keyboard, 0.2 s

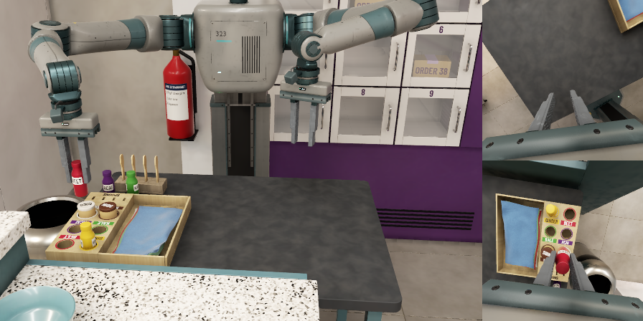R -412 565 1151, 1 100 1, -100 1 10, 32. L 168 532 1311, -1 100 -1, -90 0 44, 38. Base. Camera 731, 0 41 91, 100 1 0

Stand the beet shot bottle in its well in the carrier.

R> a6 f7 s37 x2
